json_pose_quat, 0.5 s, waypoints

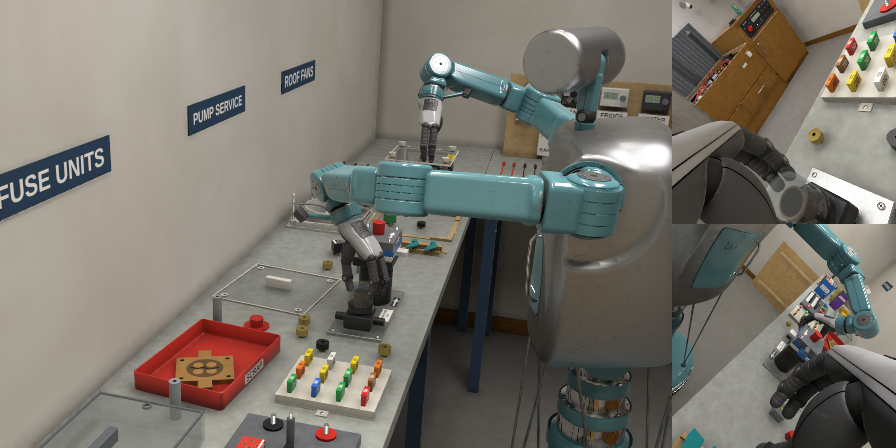R 433 -362 253, 0 0 -100, 0 100 0, 34, tips 15 22 124, 24 71 125, 6 71 125. L 481 137 85, 0 0 -100, 89 -46 0, 41, tips 15 -19 124, 24 -74 125, 6 -75 125. Base. Camera 184 1537 699, 23 -92 -32, -97 -26 4
{"right": {"position": [0.433, -0.362, 0.253], "rotation": [0.001, 0.002, 1.000, 0.000], "gripper": 0.034, "thumb": [0.015, 0.022, 0.124], "index": [0.024, 0.071, 0.125], "middle": [0.006, 0.071, 0.125]}, "left": {"position": [0.481, 0.137, 0.085], "rotation": [0.001, -0.855, -0.519, -0.001], "gripper": 0.041, "thumb": [0.015, -0.019, 0.124], "index": [0.024, -0.074, 0.125], "middle": [0.006, -0.075, 0.125]}, "base": [0.000, 0.000, 0.000]}

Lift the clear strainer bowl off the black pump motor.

{"right": {"position": [0.433, -0.361, 0.253], "rotation": [-0.002, 0.003, 1.000, -0.006]}, "left": {"position": [0.481, 0.137, 0.086], "rotation": [0.001, -0.473, -0.881, -0.002], "gripper": 0.026, "thumb": [0.016, -0.038, 0.120], "index": [0.023, -0.066, 0.123], "middle": [0.006, -0.065, 0.122]}}
